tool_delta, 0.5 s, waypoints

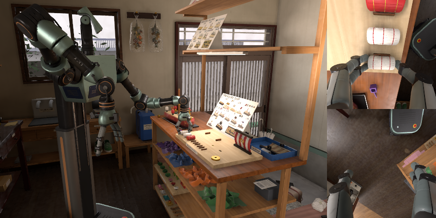R -218 351 851, 0 100 0, 36 0 93, 126, tips 0 -75 146, 12 74 147, -12 74 147. L 142 549 1560, 0 100 0, -94 0 -33, 56, tips 0 37 146, 12 -36 147, -12 -36 147. Base. Camera 593, 0 24 97, 100 1 0

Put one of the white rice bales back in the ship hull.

R500500500500500500500 L500500489500500500480t500487498i500511499m500511499 B500500500
